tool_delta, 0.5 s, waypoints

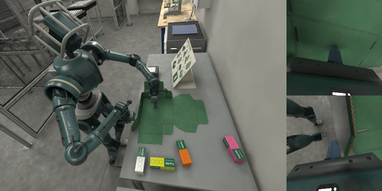R -183 774 555, 3 97 25, 99 0 -13, 0. L 4 806 697, -2 98 -17, -13 -18 -98, 0. Base. Camera 1701, -8 69 72, 99 11 0

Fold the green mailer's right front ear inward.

R493510500500500500500 L500498512500500500500 B500500500
